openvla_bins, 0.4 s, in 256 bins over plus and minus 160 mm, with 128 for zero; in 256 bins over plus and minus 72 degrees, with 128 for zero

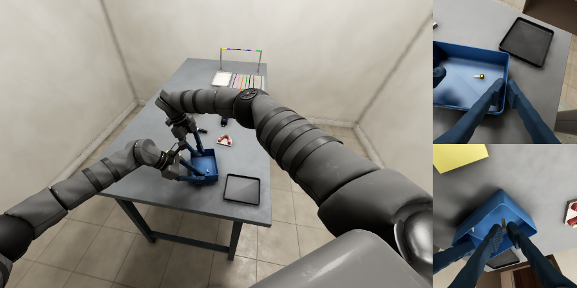R -75 37 769, 38 76 53, 44 -65 62, 9. L -62 134 706, 71 43 55, 13 69 -71, 1. Camera 630, 0 -72 -70

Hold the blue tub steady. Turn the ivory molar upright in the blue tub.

129 126 130 132 146 150 18 128 128 128 128 128 128 0
